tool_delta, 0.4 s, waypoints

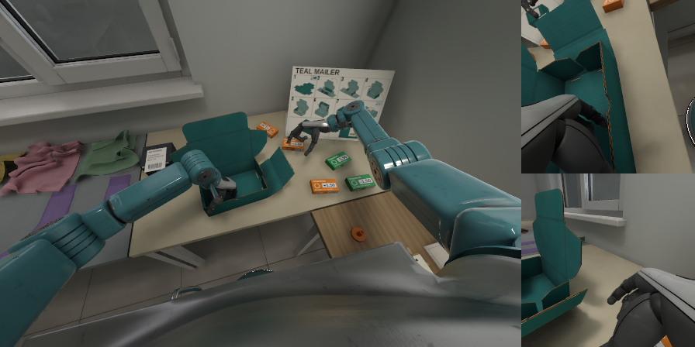R 148 509 478, -47 77 -44, -72 -5 69, 49, tips 15 3 124, 15 90 125, 6 43 74. L -136 574 264, -26 91 -31, -59 -40 -70, 68, tips 15 12 123, 16 -100 125, 6 -43 74. Base. Head -13 56. Camera 617, 0 83 56, 100 0 0

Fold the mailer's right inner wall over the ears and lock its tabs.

R509511516487512531501t500500500m500500500 L494491511500503494502t501500499i499494499m500500500 B500500500
